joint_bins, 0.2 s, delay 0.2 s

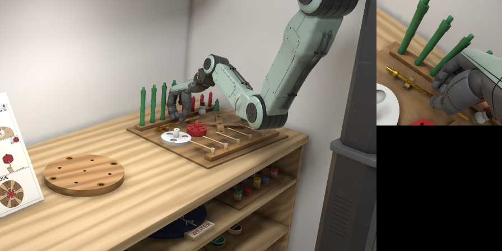R joints 21 22 81 17 -65 -25, 711 -165 49, 8 0 -100, 100 3 8, 15, tips 20 39 149, 31 74 150, 8 74 150, -14 48 80. Torso joints 718. Base. Camera -594 1101 726, 66 -66 -36, -69 -72 7

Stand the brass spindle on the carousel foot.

128 128 125 128 131 127 0 127 130 128 128 125 128 128 126 128 128 128 128 128 128 128 128
